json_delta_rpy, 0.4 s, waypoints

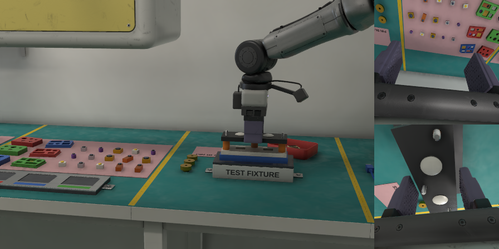R 460 -242 95, 0 0 -100, -100 0 0, 63. L 448 107 295, 0 0 -100, 0 100 0, 94. Base. Camera -658 -294 369, 96 18 -22, 18 -98 0

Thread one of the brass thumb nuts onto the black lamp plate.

{"right": {"position": {"x": 1.2, "y": 2.9, "z": 37.4}, "rotation": {"roll": 0.0, "pitch": 0.0, "yaw": -3.0}}, "left": {"position": {"x": -0.2, "y": -0.2, "z": -0.1}}}
